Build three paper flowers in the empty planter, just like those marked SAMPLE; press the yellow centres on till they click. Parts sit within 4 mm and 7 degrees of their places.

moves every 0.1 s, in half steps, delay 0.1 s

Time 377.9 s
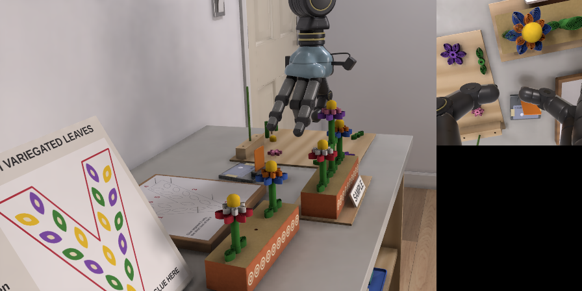C517 R554579546496600496435494424026t500474658i530616665m500524660r470624657e608407563

R552564555500532500500
R529578531499522498500
R511584513501510497500i500505496
R503574501i500505496
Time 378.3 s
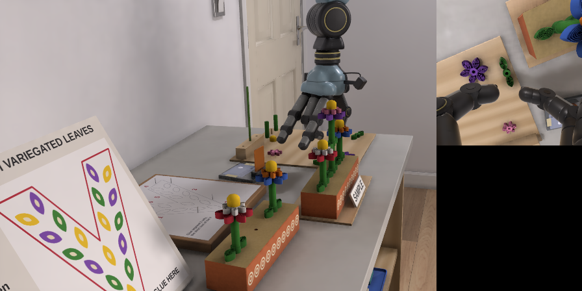C517 R562595553496600496423494436026t500474658i530619662m500524660r470624657e599415564

R502554499i500505496
R502528499i500504496
hold
R500500500501500502500
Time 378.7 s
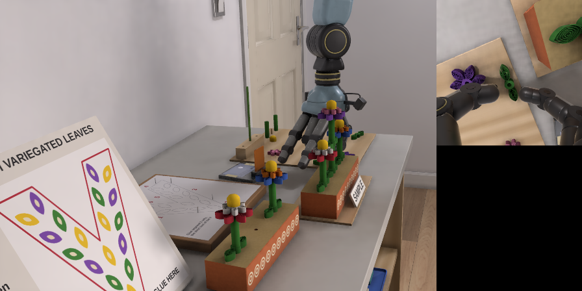C517 R562602553497600496423495436026t500474658i530623658m500524660r470624657e593421562

R500498500
hold
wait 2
R500502500t500504500m500497500
R497508499t500505500m500495500
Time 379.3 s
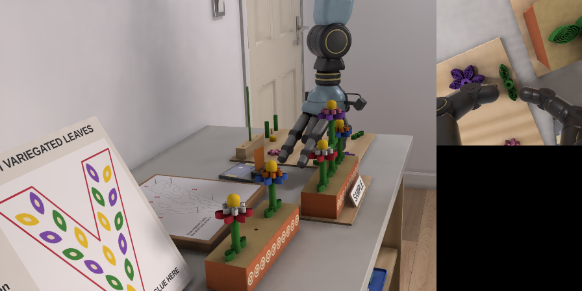C517 R562602553496600496423495436026t500474658i530624657m500524660r470624657e593421561

R497518499
R500526500t500504500m500495500
R500520500t500503500m500495500
R500508500t500503500m500495500
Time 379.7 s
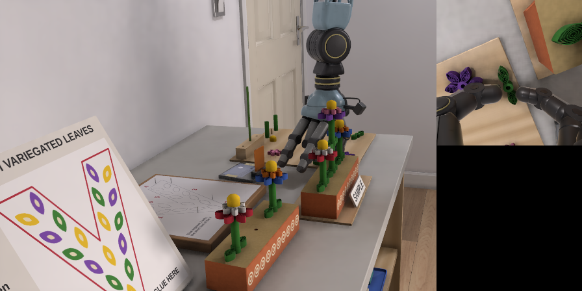C517 R562606553496600496423495436016t500479658i530624657m500518660r470624657e590424561

Rt500504500m500495500
Rt500504500m500495500
Rt500505499m500495500
Rt500500499m500499500
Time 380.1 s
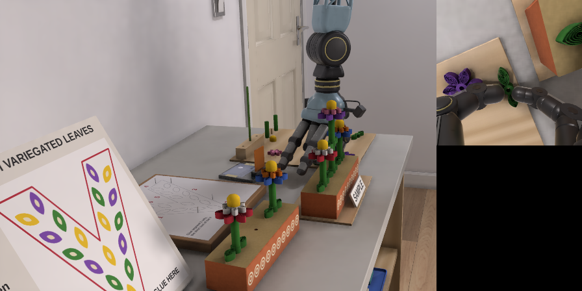C517 R561606553496600497423495436007t500482659i530624657m500513660r470624657e590424561

Rt500501498i500498502m500497498r500498502
Rt500502498i500494505m500496497r500493506
R500498500i500493506m500496498
R500482500t500503499i500492506r500493506
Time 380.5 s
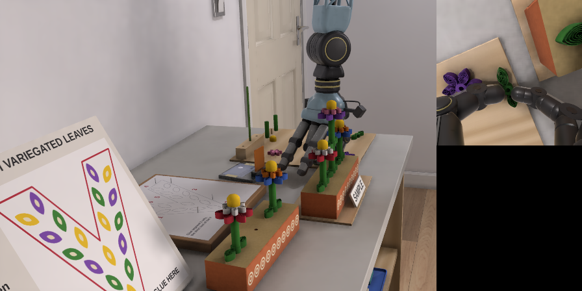C517 R561606553496600496423495436007t500482658i530620661m500512660r470619662e590424561

R500462500i500492506r500493505
R500438500i500492506
R499422498500498500500i500492505r500497502
R493414492500488500500i500493505r500496503
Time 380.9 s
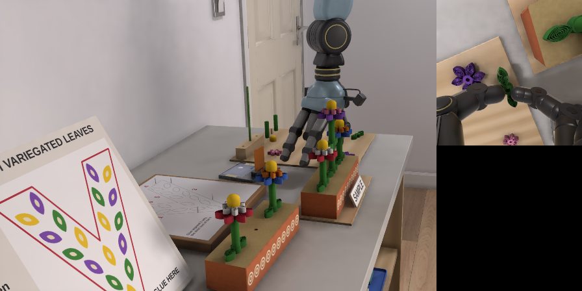C517 R561595553496600497424495435007t500482658i530611668m500513660r470613667e598415562

R480418482499478498500i500495503r500495503
R458428463499470498500
R438440445499466498500
R424454431500464500500r500497501
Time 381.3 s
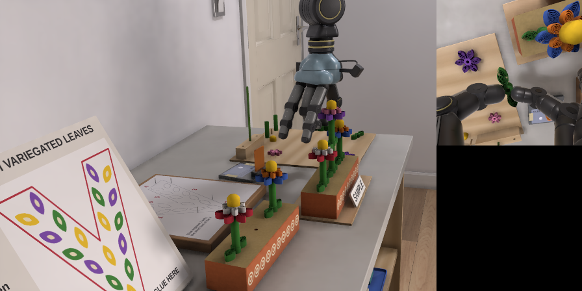C517 R554579546497600496438495422007t500482658i530606671m500513660r470607670e607408564

R418466429498464501500
R418476427498464501500
R419480424497464499500
R421482419500464500500
